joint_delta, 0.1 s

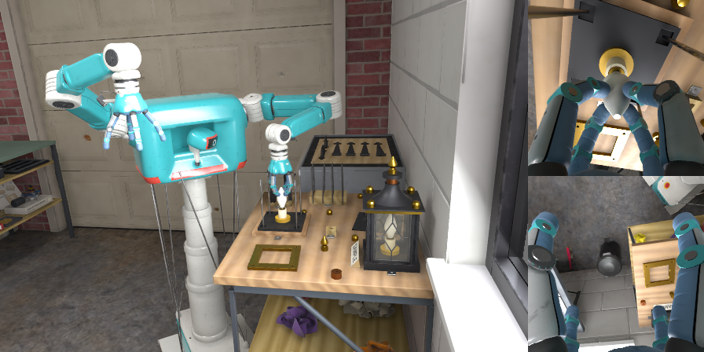R joints 111 57 -83 70 -66 104 128, 516 -265 422, 0 0 -100, 0 100 0, 126, tips 0 -73 123, 72 0 123, 0 72 123, -72 0 123. L joints 76 65 -80 126 -95 79 -169, 361 229 134, 0 0 -100, -42 91 1, 21, tips 0 18 123, 17 0 123, 0 -16 122, -17 0 123. Torso joints 525. Base. Camera 1648 -391 645, -88 38 -30, 41 91 -6

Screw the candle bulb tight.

R500501500502500500501500 L503502503501506503506487t500500500 B500500500
